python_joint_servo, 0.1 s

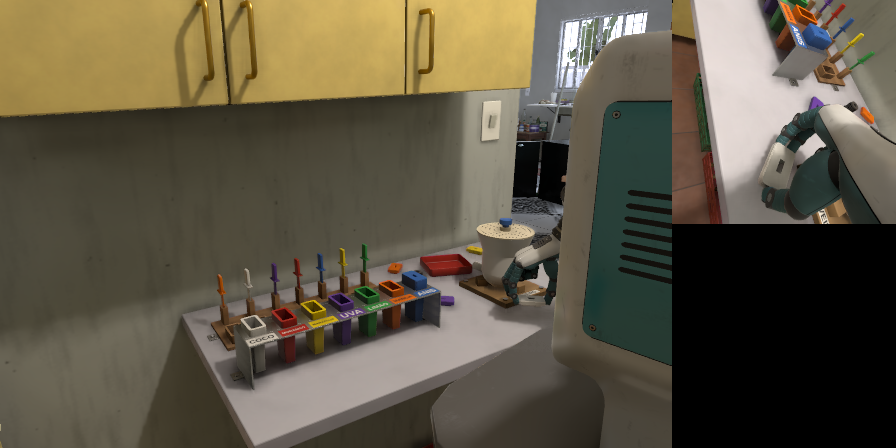R joints -6 68 89 96 -56 -51, 398 -503 57, 1 0 -100, 78 63 1, 47, tips 15 15 124, 23 77 125, 5 77 125, -10 40 59, -21 40 54. Torso joints 386. Base. Camera -98 406 517, 75 -59 -28, -62 -78 -3
arm.servo_j([-0.098, 1.188, 1.550, 1.679, -0.975, -0.884])
arm.gripper.move(0.047)
arm.move_thumb(0.015, 0.015, 0.124)
arm.move_index(0.023, 0.077, 0.125)
arm.move_middle(0.005, 0.077, 0.125)
arm.move_ring(-0.010, 0.040, 0.059)
arm.move_little(-0.021, 0.040, 0.054)
torso.move(0.386)
base.move(0.000, 0.000, 0.000)

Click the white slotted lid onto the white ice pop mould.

arm.servo_j([-0.226, 1.304, 1.784, 1.535, -0.777, -0.463])
arm.gripper.move(0.032)
arm.move_thumb(0.018, 0.053, 0.114)
arm.move_index(0.022, 0.058, 0.121)
arm.move_middle(0.005, 0.059, 0.120)
arm.move_ring(-0.010, 0.041, 0.057)
arm.move_little(-0.021, 0.040, 0.052)
